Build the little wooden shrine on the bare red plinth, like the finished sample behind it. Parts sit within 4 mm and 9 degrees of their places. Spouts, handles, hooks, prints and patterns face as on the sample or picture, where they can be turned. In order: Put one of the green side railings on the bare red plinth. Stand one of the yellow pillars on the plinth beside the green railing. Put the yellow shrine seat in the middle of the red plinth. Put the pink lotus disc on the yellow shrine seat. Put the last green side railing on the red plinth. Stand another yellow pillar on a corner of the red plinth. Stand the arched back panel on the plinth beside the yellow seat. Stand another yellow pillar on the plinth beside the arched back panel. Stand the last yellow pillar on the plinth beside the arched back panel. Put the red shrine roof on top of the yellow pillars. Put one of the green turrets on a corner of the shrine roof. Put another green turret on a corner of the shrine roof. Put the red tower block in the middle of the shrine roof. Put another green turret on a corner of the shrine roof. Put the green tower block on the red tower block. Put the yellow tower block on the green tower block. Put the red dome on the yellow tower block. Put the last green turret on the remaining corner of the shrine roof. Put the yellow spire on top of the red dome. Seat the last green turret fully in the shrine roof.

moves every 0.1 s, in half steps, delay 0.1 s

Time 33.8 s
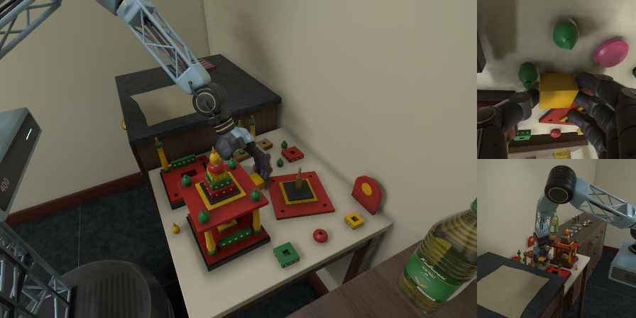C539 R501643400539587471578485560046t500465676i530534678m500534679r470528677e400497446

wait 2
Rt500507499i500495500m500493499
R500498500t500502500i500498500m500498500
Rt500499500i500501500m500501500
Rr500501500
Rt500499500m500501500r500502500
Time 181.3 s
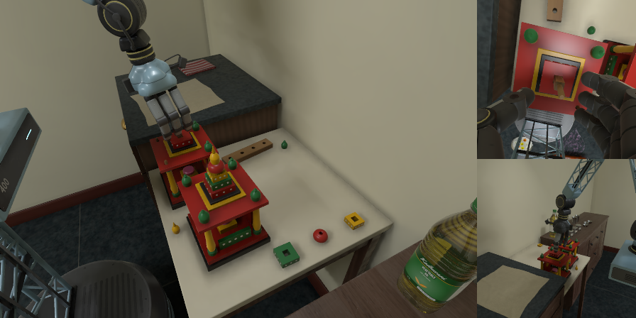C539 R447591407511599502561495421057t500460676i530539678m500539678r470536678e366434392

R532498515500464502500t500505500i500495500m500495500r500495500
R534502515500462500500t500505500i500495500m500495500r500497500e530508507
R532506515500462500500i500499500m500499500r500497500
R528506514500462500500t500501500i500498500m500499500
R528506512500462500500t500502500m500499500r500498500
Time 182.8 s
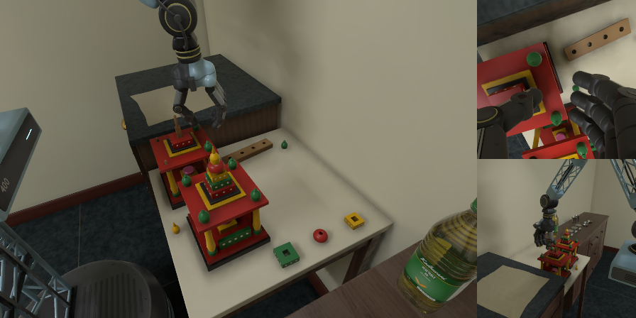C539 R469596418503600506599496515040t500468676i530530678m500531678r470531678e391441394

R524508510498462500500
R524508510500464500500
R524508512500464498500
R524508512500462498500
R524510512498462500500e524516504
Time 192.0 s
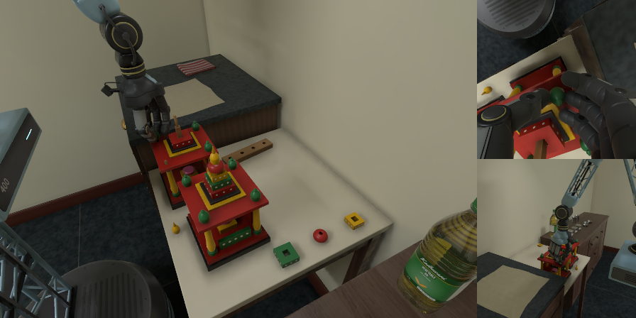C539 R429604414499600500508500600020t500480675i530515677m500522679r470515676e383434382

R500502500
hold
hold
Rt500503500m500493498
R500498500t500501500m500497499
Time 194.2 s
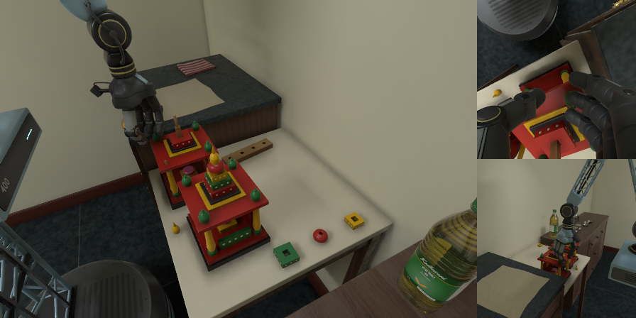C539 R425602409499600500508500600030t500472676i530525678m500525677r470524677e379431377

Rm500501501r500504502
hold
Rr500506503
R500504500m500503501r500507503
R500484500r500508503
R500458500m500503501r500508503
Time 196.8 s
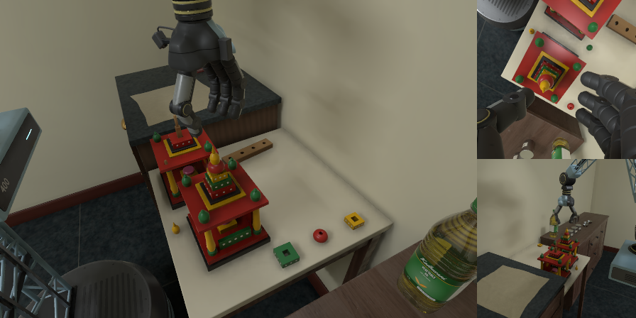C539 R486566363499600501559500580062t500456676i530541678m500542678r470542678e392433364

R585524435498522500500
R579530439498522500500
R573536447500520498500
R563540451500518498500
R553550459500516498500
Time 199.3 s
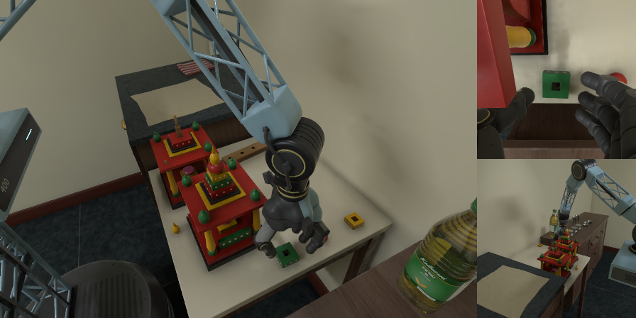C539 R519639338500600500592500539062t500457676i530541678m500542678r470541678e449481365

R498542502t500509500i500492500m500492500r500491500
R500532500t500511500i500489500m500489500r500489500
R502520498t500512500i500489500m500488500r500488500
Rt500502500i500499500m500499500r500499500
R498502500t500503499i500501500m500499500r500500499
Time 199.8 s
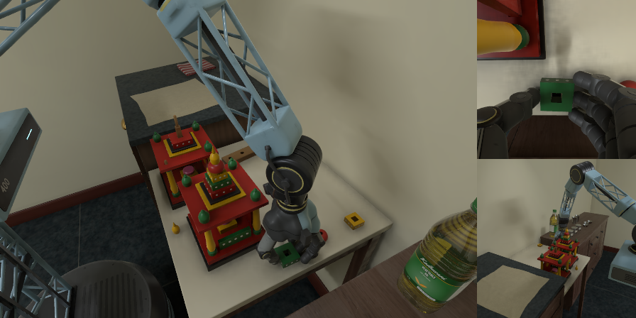C539 R519646338500600500592500539045t500466676i530531678m500533678r470530678e452485364

Rt500506498i500500499m500497499r500500499
Rt500507498i500497499r500498499
Rt500508498i500495499m500494498r500496499
hold
Rm500494499
R500496500i500497500
R500478500r500498500
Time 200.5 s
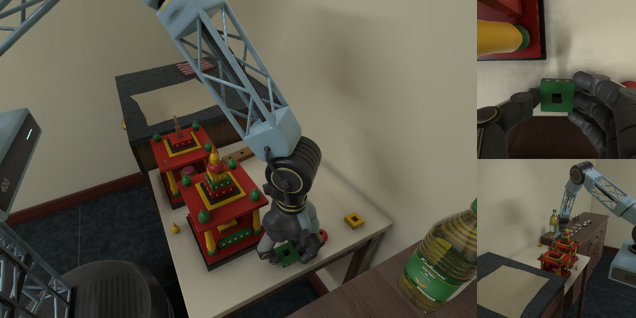C539 R519646338500600500592500539043t500467676i530531678m500533678r470529677e452485364

R500456500e482472512
R498428500e470456515
R500406502
R500392500
R498390500
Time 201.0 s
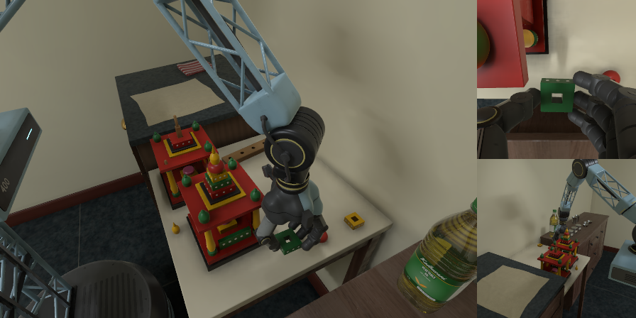C539 R519626338500600500592499539043t500467676i530531678m500533678r470530678e443473366

R498390502
R498388504
R494390508e448448511
R490394516500498502500e446450515
R486402528e446454513
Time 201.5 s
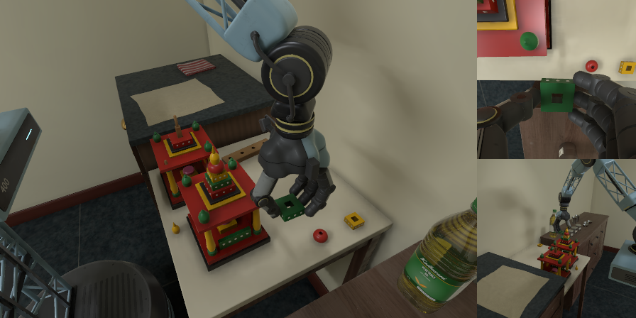C539 R518599340500600501592499539043t500467676i530531678m500533678r470530678e432460367

R481412536e446456513
R473430546e446460517
R465446557e448464521
R457466571500498502500e448470525
R453480581e450472527
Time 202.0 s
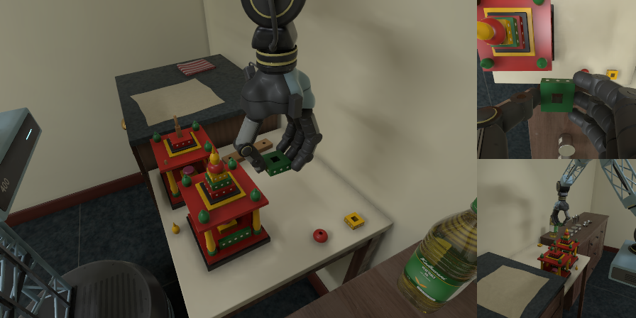C539 R510579354500600500592500540043t500467676i530531678m500533678r470530678e414447372

R446490587e450476527
R440496591e448476527
R434500589e446476525
R431500585500498500500e446476521
R423500581e442476515
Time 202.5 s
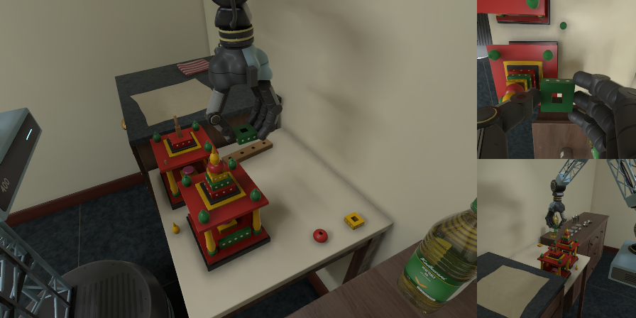C539 R495578375500600500591500540043t500467676i530531678m500533678r470530678e403441378

R419500577e440476509
R413500571502500502500e440476503
R411500564
R409500562
R407500560500498502500
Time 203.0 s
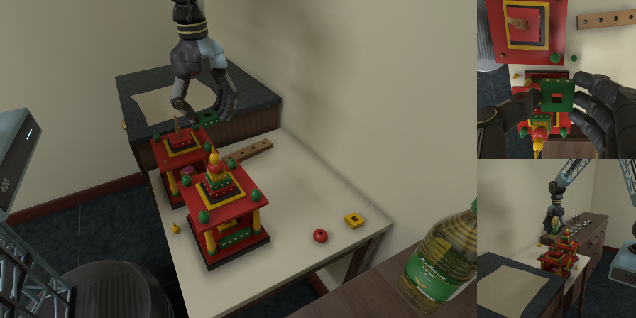C539 R470578396500600500591500541043t500467676i530531678m500533678r470530678e383434380

R411500554
R419500549
R435498539
R451500529
R474506516
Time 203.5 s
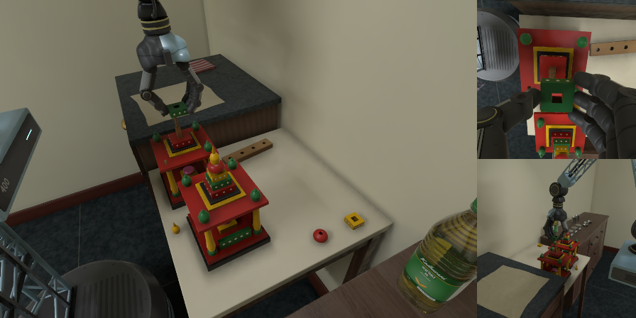C539 R451578407500600500591500542043t500467676i530531678m500533678r470530678e372429377

R492510506
R500508500
hold
Ri500496499m500493498
R500500500
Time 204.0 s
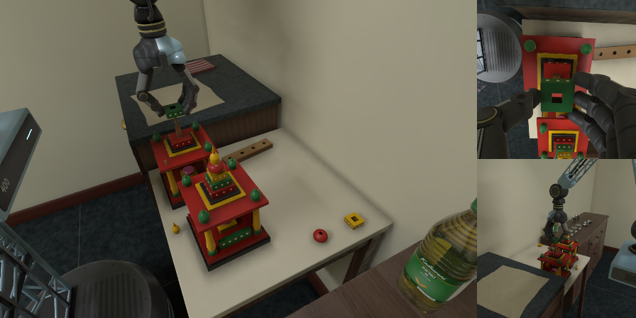C539 R450579408499600500591501542043t500467676i530531678m500533678r470530678e372430377

R500502500
R498512498502500498500
R498526496502502496500
R500538498
R502540500
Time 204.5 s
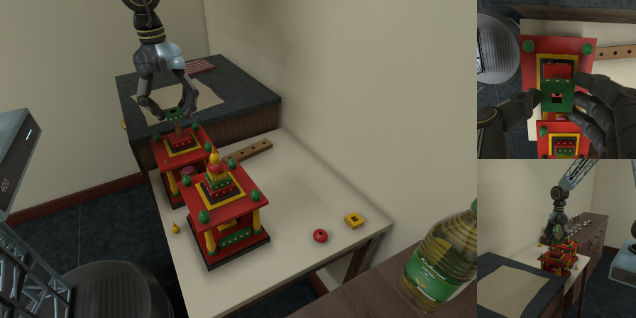C539 R449583408501600501591499541043t500467676i530531678m500533678r470529678e373430378

R500532500
R498522500
R500516500
R502518500
R502528498
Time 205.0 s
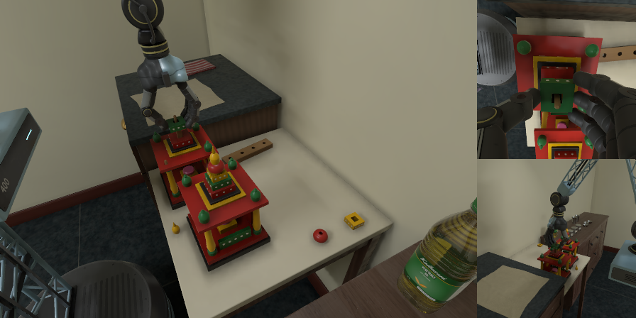C539 R449590408501600501591499541043t500467676i530531678m500533678r470529678e377433382

R500538498
R500534500
R500522500
R498510500
hold
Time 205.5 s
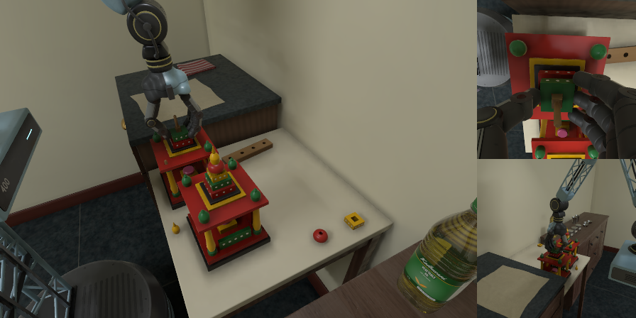C539 R449598407501600501591499541043t500467676i530531678m500533678r470529678e383436387

R500500500
hold
Rt500505499i500497499m500495499r500499500
Rt500502500i500499500m500498500
R500498500t500499500i500501500m500501500r500501500
hold
Rt500499500i500501500m500501500r500501500
Rt500499500i500501500m500501500r500502500
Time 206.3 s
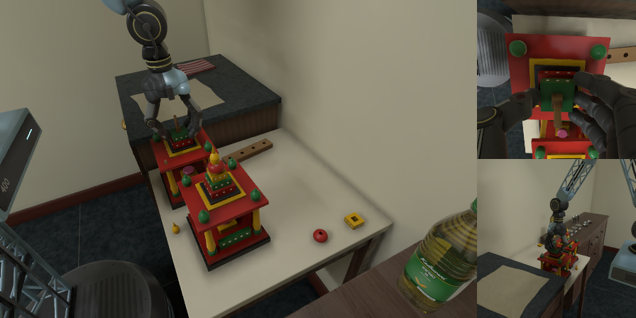C539 R449598408501600501591499541046t500465676i530532678m500534678r470530678e383436386

Rt500497500i500503500m500503500r500504500
Rt500493500i500507500m500506500r500508500
R500496500t500491500i500509500m500508500r500510500
R500476500m500505500e480492498
R500454500e466484485
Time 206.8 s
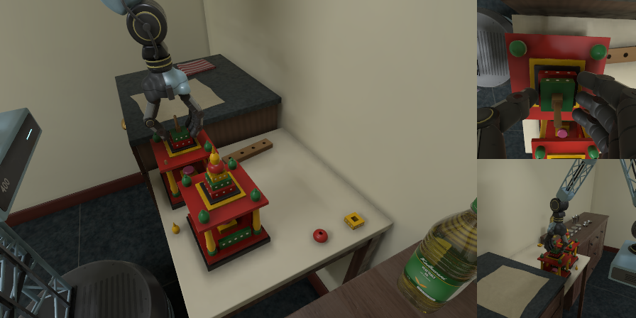C539 R449597408501600501591499541059t500459676i530539678m500541678r470539678e381435386

R502440498e464480471
R510442494t500502500i500498500m500498500r500498500
R528454488t500505500i500495500m500495500r500495500
R548472481t500501500i500499500m500499500r500500501
R575494471t500504500i500498500m500498500r500499500
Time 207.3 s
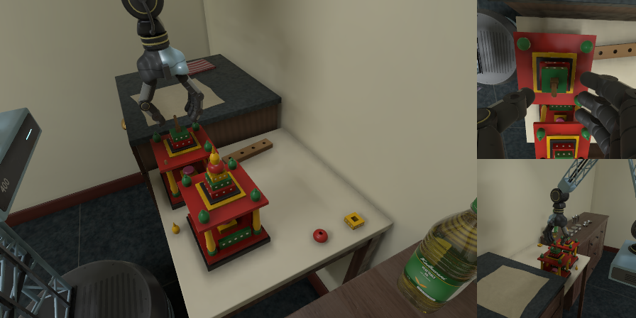C539 R452584406501600501591498541059t500458676i530540678m500540678r470540678e375431380

R595510464t500502500m500498500r500499500
R603520460m500499500
R603524458500500498500t500505499i500497499m500497499r500496499
R601528458t500501500i500499500m500499500r500499500
R599530460i500499500m500499500r500499500
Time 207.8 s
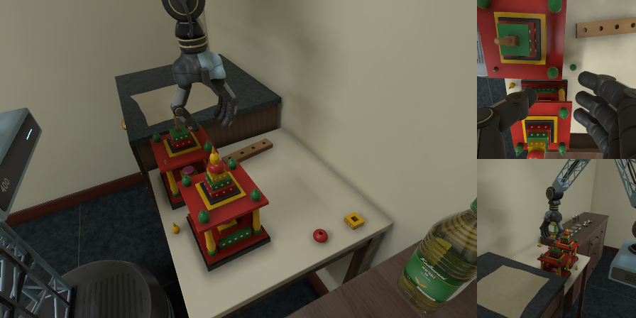C539 R479587396501600501591499541052t500462676i530537678m500537678r470537678e396440385

R599532460
R599532460
R599532460500500496500
R601534462
R599534462e574558497
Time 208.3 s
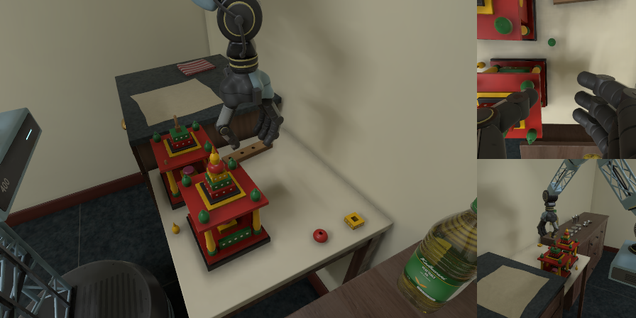C539 R505596386501600501591499541052t500462676i530537678m500537678r470537678e417454385

R599534460e574560495
R599534460
R599536462
R597538462
R597540462500500496500
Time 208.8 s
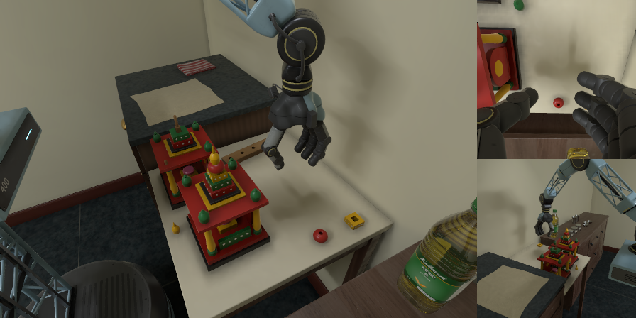C539 R532606375501600501591499541052t500462676i530537678m500537678r470537678e438472382

R597540462
R597542462
R595546464
R589550466
R575556471502500496500
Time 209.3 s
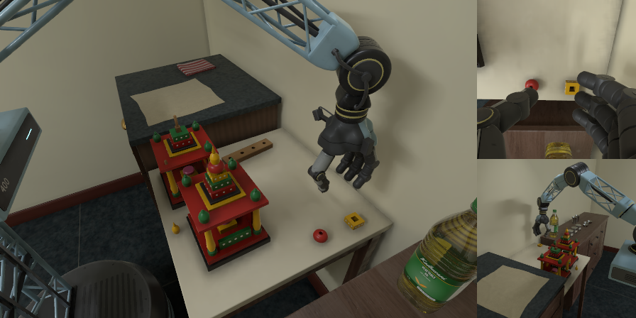C539 R557617365502600501591498541052t500462676i530537678m500537678r470537678e456496374

R558560477
R536560487e526568490
R518558496e516550500
R506546502
R500528500
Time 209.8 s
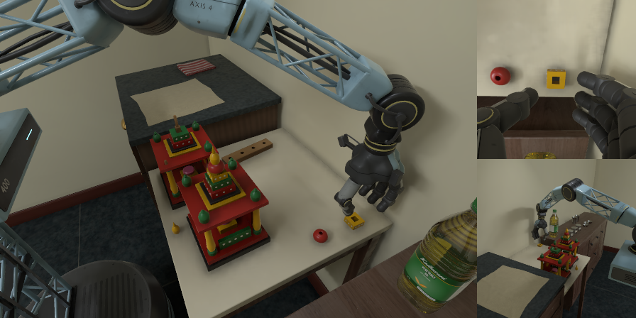C539 R568632361502600502591497541052t500462676i530537678m500537678r470537678e462511370

R498514500
hold
hold
hold
R498514500
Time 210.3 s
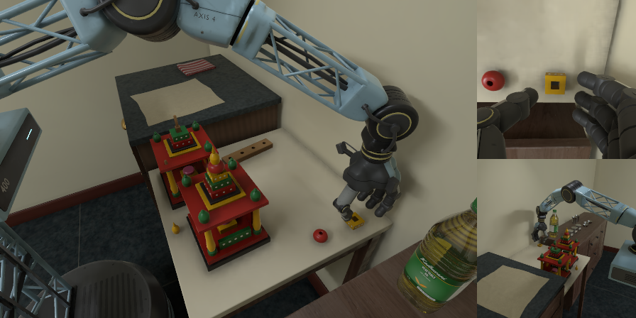C539 R568636361503600502591496541052t500462676i530537678m500537678r470537678e463513370

R498532502t500502500i500499500m500498500r500499500
R498544502t500505500i500495500m500495500r500495500
R500540502t500509500i500492500m500492500r500492500
R500530500t500511500i500490500m500490500r500489500
R500520500t500512500i500489500m500489500r500489500
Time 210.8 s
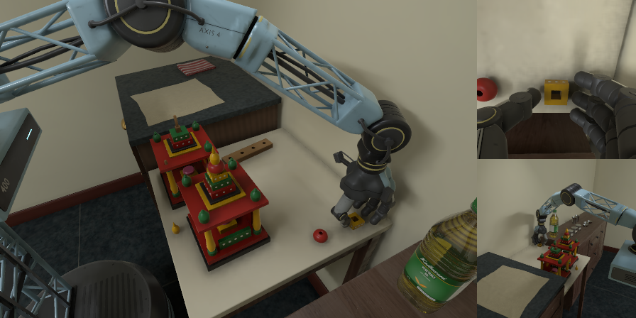C539 R568644362503600502591496541041t500467676i530531678m500531678r470531678e464518370

R500508500t500504500i500497500m500498500r500497500
Rt500502499i500501500m500499499r500501500
Rt500504497i500501499m500497498r500501499
Rt500506497m500495498
hold
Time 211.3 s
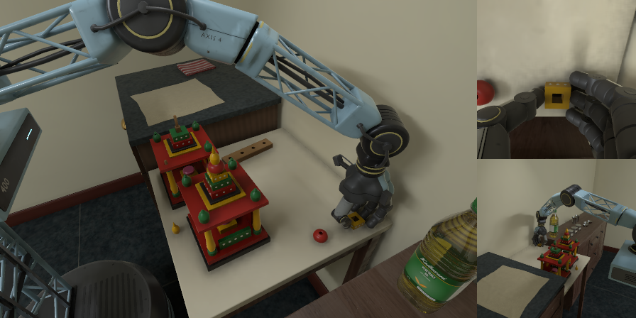C539 R568646362503600502591496541033t500473675i530526677m500528678r470525677e465520370

Rt500506499i500498500m500493499r500498500
hold
R500496500t500505499
R500480500
R494460504t500505499i500499500m500492498r500499500
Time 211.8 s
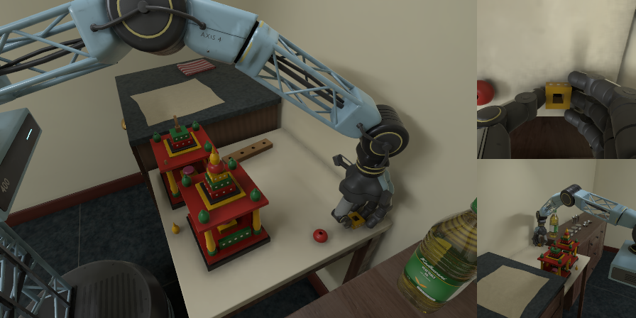C539 R568646362503600502591496541032t500474675i530524677m500529678r470524677e465519369

R474446516
R449444531
R431444547
R419444553
R415446555e441408551
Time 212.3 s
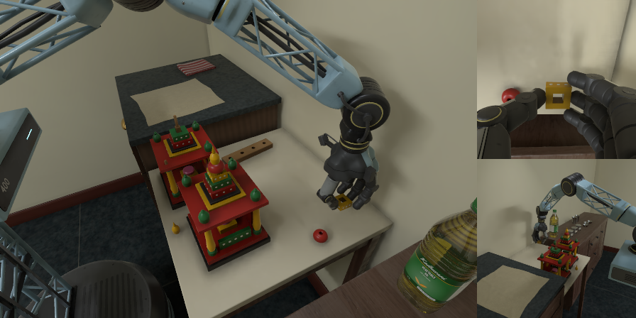C539 R556632369504600502591495541032t500474675i530523677m500529678r470523677e458502375

R413446555
R413448557
R413448555
R411448552
R409448548
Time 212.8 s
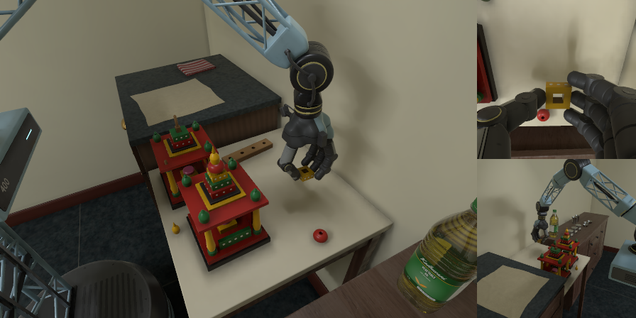C539 R533618383504600502591495541032t500474675i530523677m500529678r470523677e441478386

R409448546
R407448542
R405448540
R405446536e418438515
R405446532
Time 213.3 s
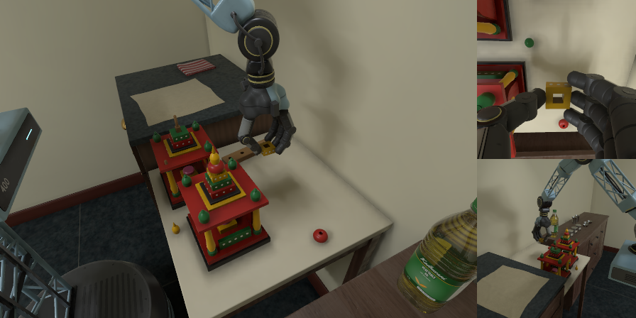C539 R506602396504600502591495541032t500474675i530523677m500529678r470523677e416455391

R403448530500498502500
R402448526t500506499i500499500m500491498r500499500
R400448524
R400450522
R400450520
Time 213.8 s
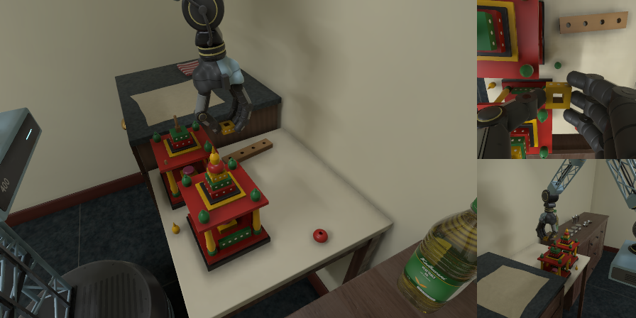C539 R482590402505600502591495542032t500474676i530522677m500529678r470522677e397443389

R400450518i500499500m500490497r500499500
R402450518
R410456516
R420466515
R442486511
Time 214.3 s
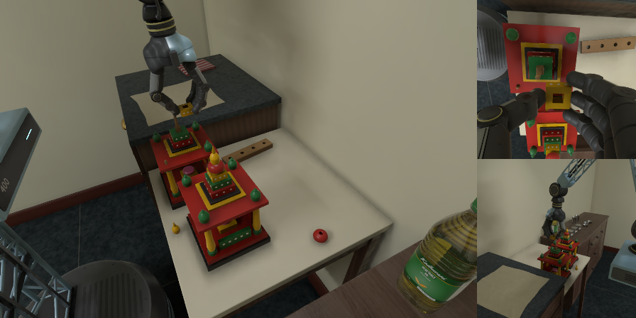C539 R454577407505600502591495542032t500474676i530521677m500529678r470521677e371429376

R464504507
R484518506
R496518502
R500512500500500502500
hold
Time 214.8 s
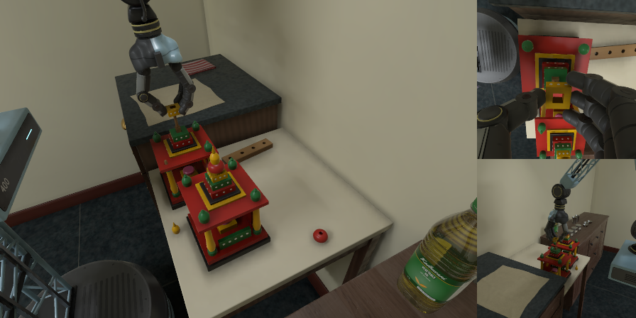C539 R449579408504600502591496542032t500474676i530521677m500529678r470521677e370429375

hold
hold
R500512496500500498500e498502510
R500526494500498496500
R498536496
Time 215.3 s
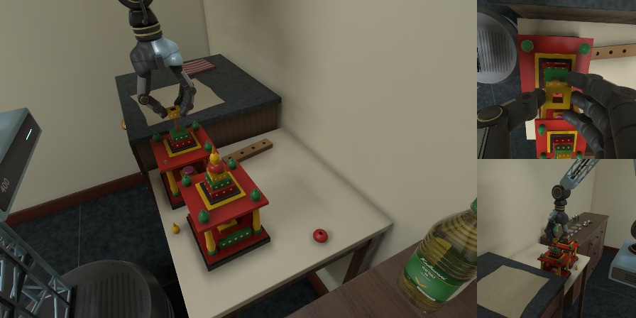C539 R449581407504600502591496542032t500474676i530521677m500529678r470521677e370429377

R500540498
R500534500
R500522500
R500516500
R500518500
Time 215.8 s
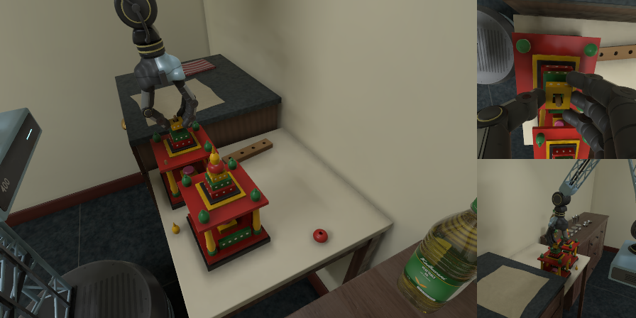C539 R449590407505600502590495543032t500474676i530521677m500529678r470521677e375432382

R500520500
R500518500
R500510498
hold
hold
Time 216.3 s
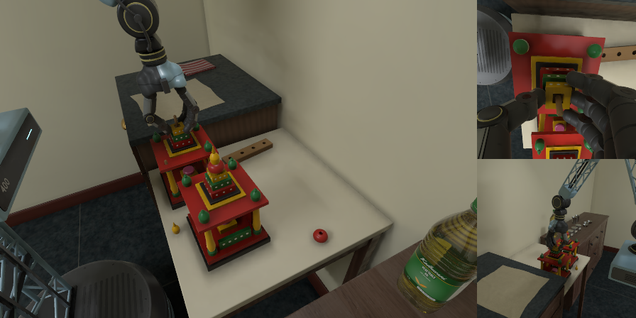C539 R449594407505600502590495542032t500474676i530521677m500528678r470521677e377433384

hold
Rt500505499m500492499
R500498500t500502500m500497500
Rt500499500m500500499
Ri500501500m500500499r500501500
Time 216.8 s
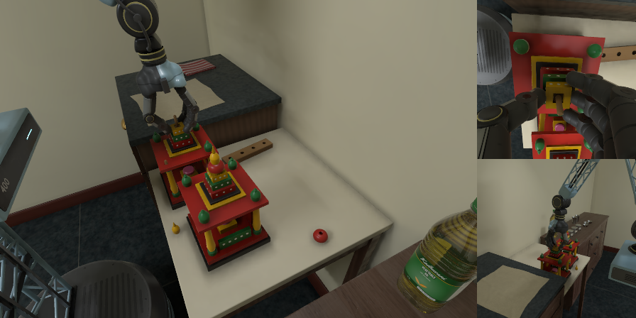C539 R449593407505600502590495543033t500473676i530521677m500530679r470521677e377433384

Rt500499500i500502500m500501500r500502500
Rt500499500m500501500
Rt500497500i500504500m500503500r500504500
R500496500t500498500i500502500m500501500r500502500
R500476500t500495500i500505501m500503500r500505501
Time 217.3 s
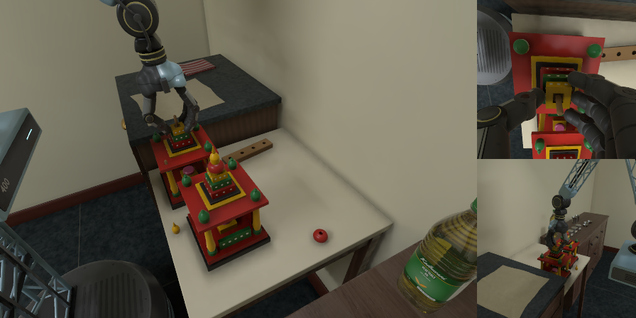C539 R449593407505600502590495543039t500471676i530525677m500532678r470525677e377433384

R500452500500502500500t500493500i500508501m500506500r500509501
R502434498500504500500t500491500i500512501m500509500r500512501
R508430496500506500500m500506499
R526448490500508500500m500502499
R546470485500510502500m500499500
